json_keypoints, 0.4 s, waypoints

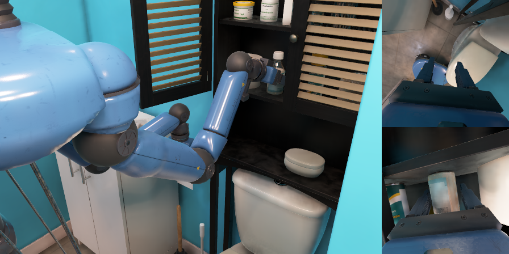R 795 -194 1200, 90 -13 -42, 14 99 0, 70. L 585 66 854, 0 0 -100, 29 -96 0, 52. Camera -233 -682 1576, 68 58 -45, 64 -77 -2
{"right": {"points": [687.6, -179.4, 1250.7, 789.2, -239.2, 1200.3, 801.6, -149.7, 1200.1]}, "left": {"points": [584.8, 66.2, 973.7, 595.3, 31.8, 853.7, 574.6, 100.4, 853.6]}}

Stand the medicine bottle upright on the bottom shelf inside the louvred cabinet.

{"right": {"points": [677.8, -177.8, 1251.2, 779.4, -237.6, 1200.8, 791.8, -148.1, 1200.5]}, "left": {"points": [584.6, 65.8, 973.6, 594.7, 31.7, 853.6, 575.1, 100.6, 853.7]}}
